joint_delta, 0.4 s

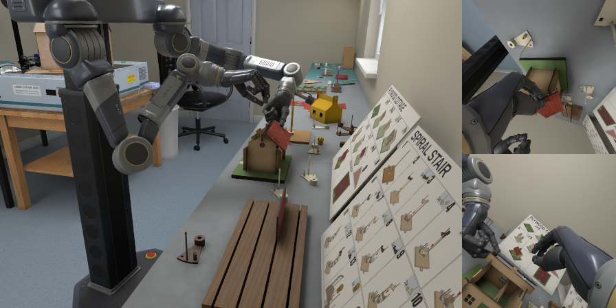R joints -3 32 -56 114 -22 -73 40, 463 106 225, 59 22 -78, 70 34 63, 0, tips 15 38 124, 24 53 126, 6 53 125, -10 40 66, -21 39 59. L joints 65 74 -93 76 126 -80 139, 493 209 124, 38 -90 -21, 62 8 78, 0, tips 15 -42 124, 21 -54 125, 7 -54 125, -10 -40 63, -21 -38 55. Torso joints 560. Base. Camera 817 -878 438, -40 85 -35, 91 42 0

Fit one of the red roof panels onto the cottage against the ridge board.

R551588575421824496360501t500511497i499492498m500494498r500500499l500500500 L504499498504498501501501t505466482i499516493m497516490r500500500l500500500
